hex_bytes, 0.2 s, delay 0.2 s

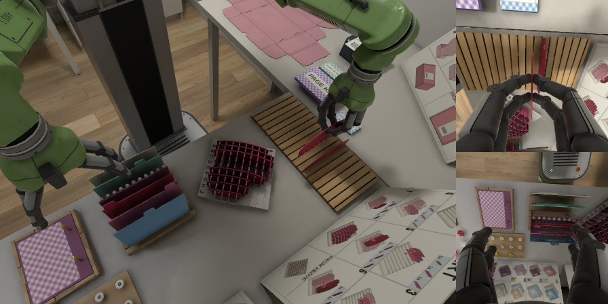R -234 425 177, 0 100 0, 78 0 62, 126, tips 18 -74 147, 18 74 147, -18 74 147, -18 -74 147. L 284 530 401, -5 99 -12, 57 -7 -82, 0, tips 18 5 145, 18 -6 145, -18 -6 146, -18 6 145. Base. Camera 654, 3 86 51, 100 -4 0

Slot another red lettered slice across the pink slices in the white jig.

8017FB80180080080000080080080080080080080080080080080080069472A7F67B883E43AFFF800800800800800800800800800800800800800800800
